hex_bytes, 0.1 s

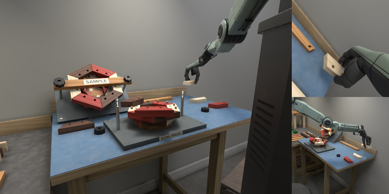R 341 148 1200, 8 98 20, -65 -10 76, 38, tips 19 27 148, 30 84 150, 8 85 149, -13 52 67. Base. Camera 281, 0 22 98, 100 1 0

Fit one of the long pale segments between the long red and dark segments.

88E7DE7D97F58067B4CB4800800800800800800800800800800800800800800800
